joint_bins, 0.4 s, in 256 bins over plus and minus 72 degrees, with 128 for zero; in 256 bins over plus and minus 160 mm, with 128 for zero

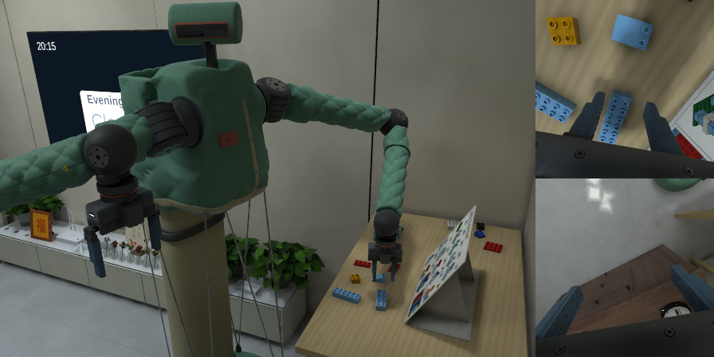R joints -55 76 73 129 95 -109 27, 441 -596 537, 0 0 -100, 0 100 0, 110. L joints 61 61 -103 120 56 -66 8, 521 295 68, 0 0 -100, 87 50 0, 49. Torso joints 849. Base. Camera 1145 -990 970, -62 70 -35, 76 65 -4

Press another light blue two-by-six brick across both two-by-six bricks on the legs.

128 128 128 128 128 128 128 255 128 118 128 123 127 126 126 115 127 128 128 128
